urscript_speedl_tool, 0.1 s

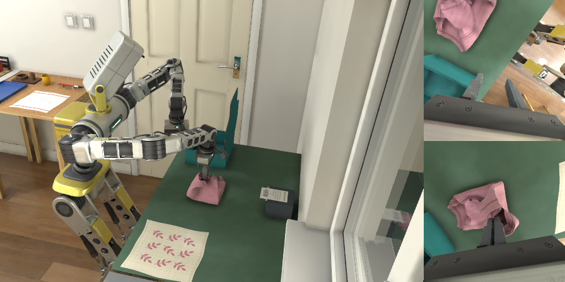R 21 1002 1409, 0 100 1, -28 1 -96, 3. L -117 957 1577, 0 100 0, -99 0 -12, 50. Base. Camera 1124, 2 51 86, 100 -5 0

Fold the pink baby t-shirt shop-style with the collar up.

speedl(in_tool([0.000, -0.075, 0.031, 0.00, 0.00, 0.00]), a=5) # right
rq_move(255) # right
speedl(in_tool([0.000, 0.000, 0.000, 0.00, 0.00, 0.00]), a=5) # left
rq_move(140) # left
set_base([0.000, 0.000, 0.00])
